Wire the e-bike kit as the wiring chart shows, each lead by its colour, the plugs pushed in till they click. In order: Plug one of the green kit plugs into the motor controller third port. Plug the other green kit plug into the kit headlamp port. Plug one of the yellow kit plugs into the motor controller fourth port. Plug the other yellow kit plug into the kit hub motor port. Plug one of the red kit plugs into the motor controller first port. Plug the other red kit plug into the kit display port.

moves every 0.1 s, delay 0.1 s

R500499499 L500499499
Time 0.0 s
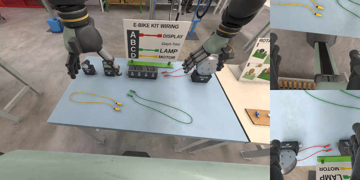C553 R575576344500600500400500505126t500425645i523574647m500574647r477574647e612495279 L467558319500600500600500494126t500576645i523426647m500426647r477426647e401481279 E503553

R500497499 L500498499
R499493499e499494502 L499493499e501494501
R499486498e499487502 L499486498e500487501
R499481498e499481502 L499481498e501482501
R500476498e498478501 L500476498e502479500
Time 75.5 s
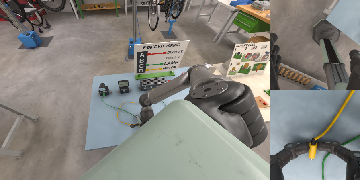C553 R516688309500600500466500594010t500482629i523603629m500510631r477602630e577591343 L400558261500600501579499562126t500576645i523426647m500426647r477426647e391488186 E462554

Rt500508495i500495504m500486492r500496504
Rt500514492i500494505m500478485r500494505
Rt500515491i500494505m500477483
R501500498i500494505r500494505
Rt500515491i500494505m500478484r500494505
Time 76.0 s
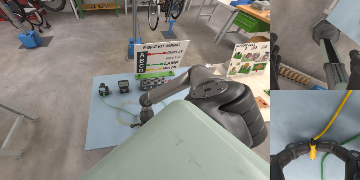C554 R515688309500600501466499594006t500484628i523600631m500508630r477599632e577591343 L400558261500600500579499562126t500576645i523426647m500426647r477426647e391488186 E462554

Ri500494505r500494505
Ri500494505r500493505
Ri500494505r500492506
hold
R502499498498498499500i500493505m500477484
R503496498498496499500i500492506
R508489503498491499500
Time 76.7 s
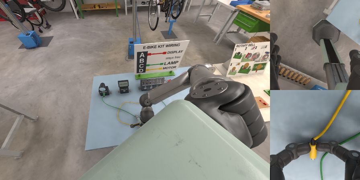C554 R516688309500600501465499594006t500484628i523598634m500508630r477596635e577591343 L400558261500600501579499562126t500576645i523426647m500426647r477426647e391488186 E462554

R515482511499485499500i500493505r500494504
R524477521499479500500t500515491i500494504r500495503
R534475529499476500500
R541475534500475500500i500497502r500496502
R545476537500475500500i500498501r500496502
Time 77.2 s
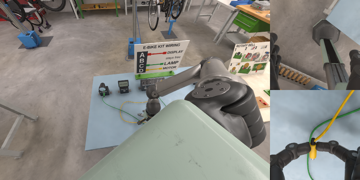C554 R526678318500600500438500578006t500484628i523588641m500508630r477587641e590577343 L400558261500600501579499562126t500576645i523426647m500426647r477426647e391488186 E462554

R545480538499475500500
R544487538499475500500r500496502
R541492535500475501500i500498501r500496502
R537497531500476501500
R529499524500480500500i500497501r500497501
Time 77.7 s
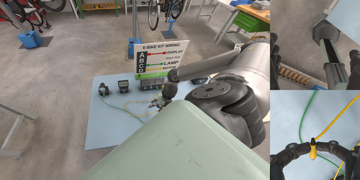C554 R550669339500600500409500541006t500484628i523585642m500508630r477582643e608552332 L400558261500600501579500562126t500576645i523426647m500426647r477426647e390488186 E462554

R518499514500486500500
R509499506501493500500i500497501r500497501
R503500502i500496502
R501499499
R500499498500500499500
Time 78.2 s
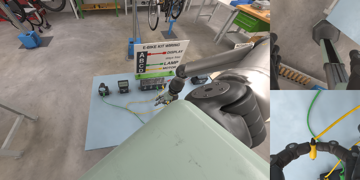C554 R559669347500600500402500520006t500484628i523581644m500508630r477578645e611547329 L400558261500600500579500562126t500576645i523426647m500426647r477426647e390487186 E462554

hold
hold
hold
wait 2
R499499498
hold
